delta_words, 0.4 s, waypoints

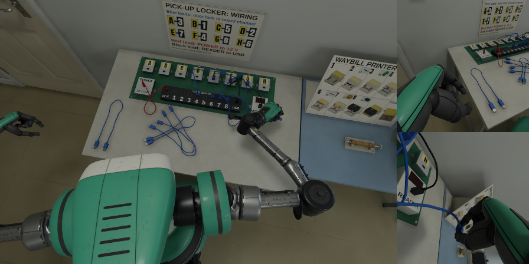R 340 925 383, 66 75 -7, 42 -29 86, 2, tips 15 36 125, 15 61 126, 7 45 63, -10 43 56, -22 42 51. L -633 846 297, 60 79 -11, -25 5 -97, 9, tips 15 -29 124, 15 -64 126, 7 -43 74, -10 -40 66, -21 -39 59. Base. Camera 1061, 0 95 32, 100 0 0

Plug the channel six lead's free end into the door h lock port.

R left 31 up 34 away 55 tipaway 21 cw 11 tipleft 11 close 2t502514495i502486495m500500500r499500500l500500500 L right 0 open 1t500500500i501499500m500500500r500500500l501500500 B500500500
